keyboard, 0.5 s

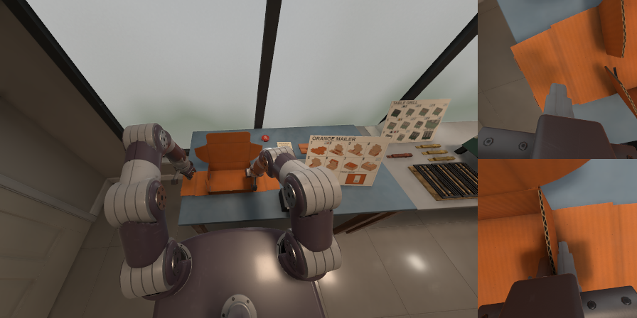R 76 840 513, -8 92 38, 99 2 15, 6. L -273 765 457, -2 99 11, 89 7 -45, 0. Base. Camera 859, 0 80 61, 100 0 0

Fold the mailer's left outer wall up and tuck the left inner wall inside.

R> x6 L> a67 f54 s9 k5 q29 l1
